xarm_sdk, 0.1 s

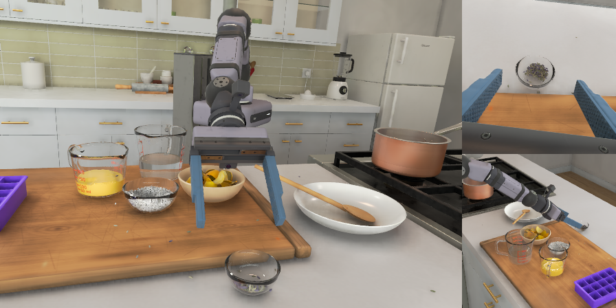R 431 -664 74, 52 -65 -56, -78 -62 -1, 108. Camera 630 -1089 303, -44 85 -27, 88 48 6
arm.set_servo_cartesian([430.8, -663.5, 74.0, -179.5, -56.2, -51.9])
arm.set_gripper_position(716)

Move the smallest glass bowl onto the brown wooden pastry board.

arm.set_servo_cartesian([433.8, -665.7, 71.7, -179.7, -56.2, -51.8])
